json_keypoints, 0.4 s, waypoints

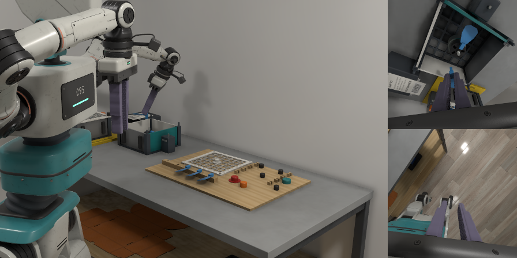R 330 -175 1189, 0 0 -100, 0 -100 0, 26. L 89 739 992, -42 -4 -91, 9 -100 0, 9. Base. Camera 761 -1284 1521, -21 94 -27, 97 23 2
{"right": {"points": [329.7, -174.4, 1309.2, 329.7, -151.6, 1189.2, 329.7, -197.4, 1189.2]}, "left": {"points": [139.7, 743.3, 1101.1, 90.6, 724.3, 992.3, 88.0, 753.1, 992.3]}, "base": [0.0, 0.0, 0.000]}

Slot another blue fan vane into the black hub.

{"right": {"points": [329.7, -174.2, 1309.3, 329.8, -151.4, 1189.3, 329.7, -197.3, 1189.3]}, "left": {"points": [144.2, 720.4, 1059.7, 94.1, 705.1, 951.3, 92.5, 725.0, 951.1]}, "base": [-0.3, 0.0, 0.000]}
